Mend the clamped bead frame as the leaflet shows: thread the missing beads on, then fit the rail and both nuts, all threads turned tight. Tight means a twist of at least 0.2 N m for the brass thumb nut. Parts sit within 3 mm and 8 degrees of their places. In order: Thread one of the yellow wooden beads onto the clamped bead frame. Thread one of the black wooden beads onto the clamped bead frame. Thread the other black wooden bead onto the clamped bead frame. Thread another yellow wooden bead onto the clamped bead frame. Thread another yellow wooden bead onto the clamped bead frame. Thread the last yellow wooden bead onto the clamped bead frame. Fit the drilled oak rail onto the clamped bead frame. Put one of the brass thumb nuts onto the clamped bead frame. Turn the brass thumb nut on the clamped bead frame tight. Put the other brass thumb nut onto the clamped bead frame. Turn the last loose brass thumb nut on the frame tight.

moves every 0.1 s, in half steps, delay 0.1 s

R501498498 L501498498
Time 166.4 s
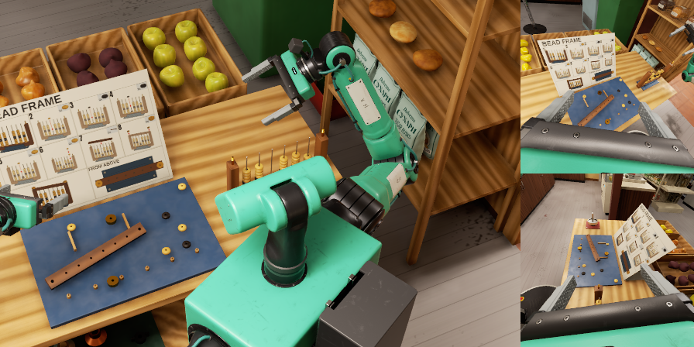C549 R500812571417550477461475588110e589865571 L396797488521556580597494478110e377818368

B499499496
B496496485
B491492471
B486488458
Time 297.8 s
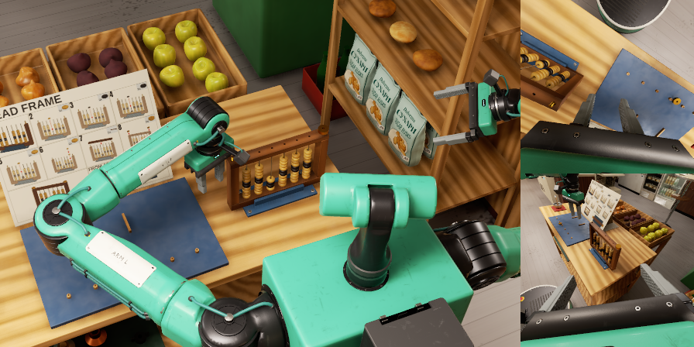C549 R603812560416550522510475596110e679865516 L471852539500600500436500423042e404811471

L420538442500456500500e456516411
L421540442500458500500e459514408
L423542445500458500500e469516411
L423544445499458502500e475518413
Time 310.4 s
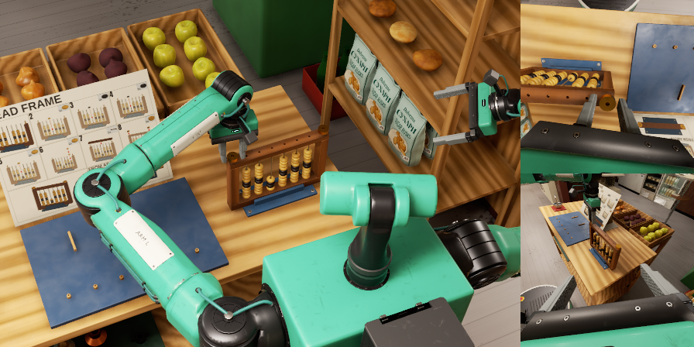C549 R603812560416550522510475596110e679865515 L488852564500600500413500451036e425811497

L499498498500392500500
L499498496500394500500e499492498
L499498496500394500500
L501498498500392500500
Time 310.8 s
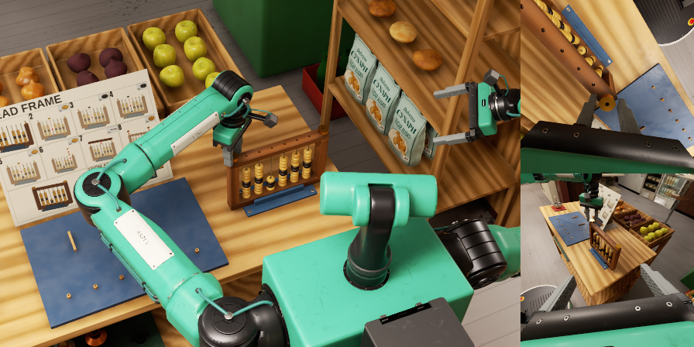C549 R602812560416550522510475596110e679865516 L488852563500600500477500403036e425810496

L501498498500392500500
L499498498502392501500
L499498498502392501500
L499498498501394498500
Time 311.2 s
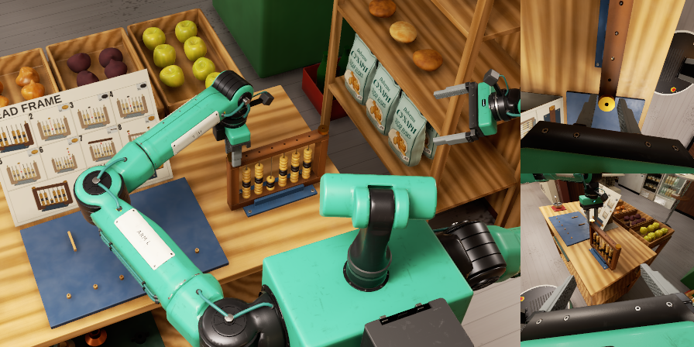C549 R603812560416550522510475596110e679865516 L488852564500600500556500417036e425809497

L499498498501394498500
L499498498500392500500
L499498498500392500500
L499498498500392500500
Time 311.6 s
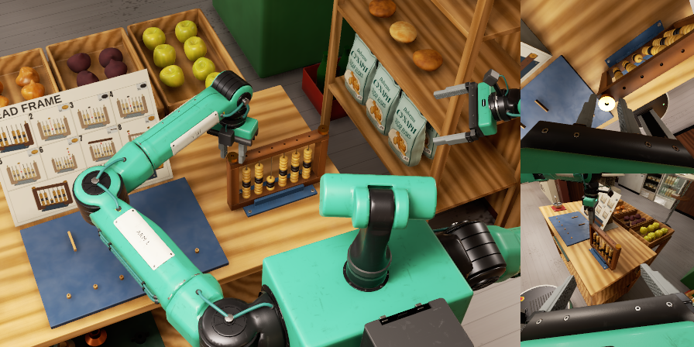C549 R602812560416550522510475596110e679865516 L488852564500600500599500484036e425809496

L499500496500392500500
L499500496500394500500
L499498498500394500500
L499498498500392500500
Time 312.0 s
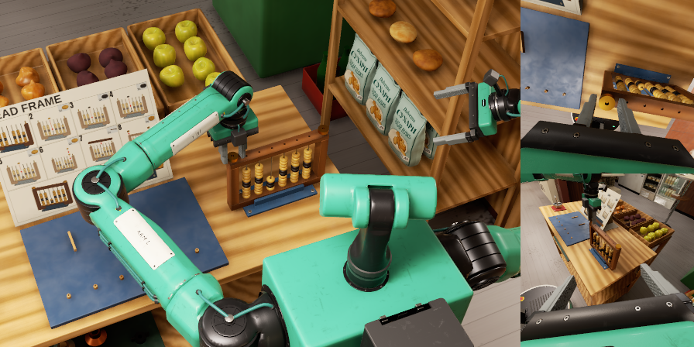C549 R603812560416550522510475596110e679865516 L488852563500600500579500561036e425808496

L499498498500392500500
L499498498500392500500e502488501
L499498498500392500500
L499498498500392500500
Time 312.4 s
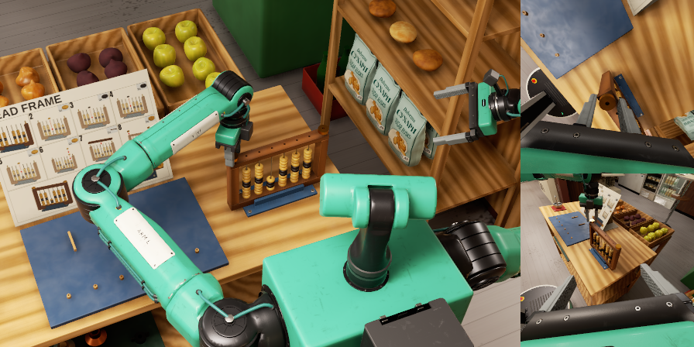C549 R603812560416550522510475596110e679865516 L488852564500600500508500600036e425806496

L499500498500400500500
L499498498500438500500
hold
hold
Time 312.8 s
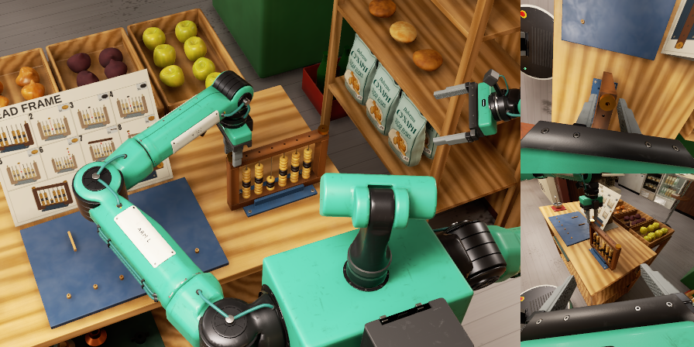C549 R603812560416550522510475596110e679865516 L488852564499600500452500588036e425805496

L499498498501500498464
hold
hold
L499500496
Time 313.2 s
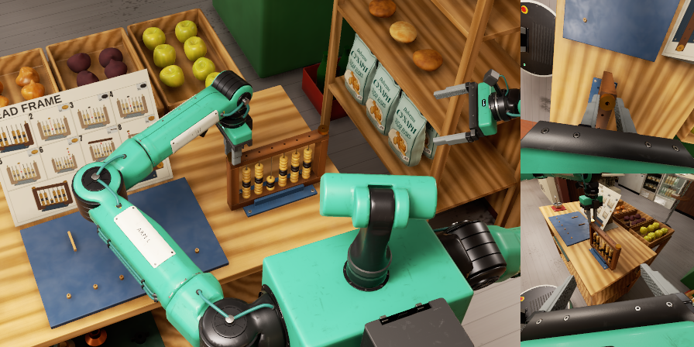C549 R603812560416550522510475596110e679865516 L488851564500600500452500588026e425805496

hold
hold
L499500496500546500500
L499500496500592500500
L499500496500608500500
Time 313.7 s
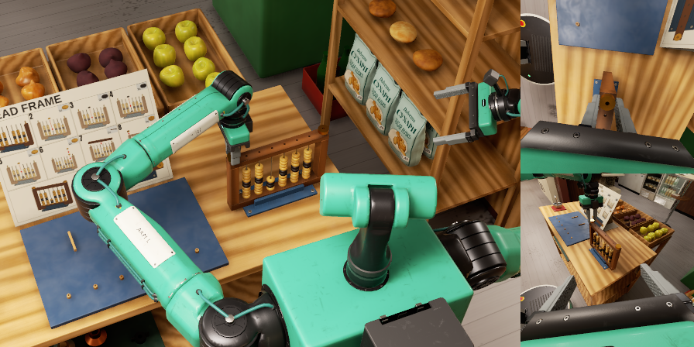C549 R603812560416550522510475596110e679865516 L488851564500600500483500599026e424806496

L499500496500608500500
L499500498500608500500
L499500498500610500500
L499500498502610501500
